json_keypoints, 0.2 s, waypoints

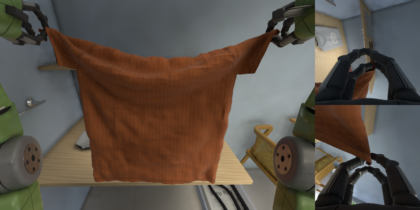R 541 -339 680, 94 -17 -30, 33 12 94, 0, tips 18 -4 147, 18 12 149, -18 4 146, -18 -5 146. L 543 338 679, 94 16 -31, 33 -12 94, 0, tips 18 1 146, 18 -7 148, -18 8 141, -18 23 144. Base. Head 0 26. Camera 119 0 660, 90 0 -43, 0 -100 0
{"right": {"points": [427.9, -319.4, 716.7, 537.3, -340.6, 670.9, 543.8, -338.1, 689.7], "thumb": [17.7, -4.1, 147.0], "index": [18.4, 11.7, 148.6], "middle": [-18.4, 4.2, 146.4], "ring": [-18.4, -4.6, 146.2]}, "left": {"points": [431.0, 318.4, 715.9, 546.8, 336.6, 688.3, 540.2, 339.0, 669.5], "thumb": [18.4, 1.1, 146.4], "index": [18.4, -7.5, 147.7], "middle": [-18.4, 7.8, 141.2], "ring": [-18.4, 23.1, 143.7]}, "base": [0.0, 0.0, 0.000], "head": [-0.001, 0.451]}

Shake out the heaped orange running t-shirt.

{"right": {"points": [432.0, -319.3, 714.8, 541.2, -340.6, 668.9, 547.8, -338.1, 687.7], "thumb": [18.7, 32.5, 119.9], "index": [18.4, -40.3, 105.2], "middle": [-18.4, -40.8, 107.3], "ring": [-18.4, 40.2, 107.3]}, "left": {"points": [435.1, 318.3, 714.3, 550.8, 336.6, 686.3, 544.2, 339.0, 667.5], "thumb": [18.4, -33.3, 120.0], "index": [18.4, 41.7, 104.8], "middle": [-18.4, 40.5, 109.7], "ring": [-18.4, -17.1, 122.0]}, "base": [1.4, 0.0, 0.000], "head": [-0.001, 0.459]}
